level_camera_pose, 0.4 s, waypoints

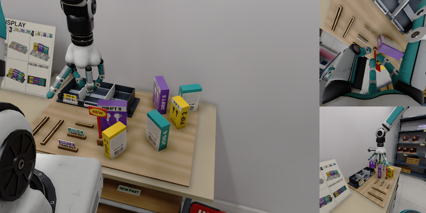R -198 433 617, -3 100 -1, 89 2 -45, 21, tips 0 -19 147, 113 -36 129, 11 15 147, -11 16 147, -113 -36 129. Base. Camera 637, 6 63 78, 100 -9 0
R450608404497600499589502455021t500500500i500500500m500500500r500500500l500500500 B500500500

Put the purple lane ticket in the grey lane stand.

R442612398498600499597502524009t500508496i499500501m495494497r504494497l502500502
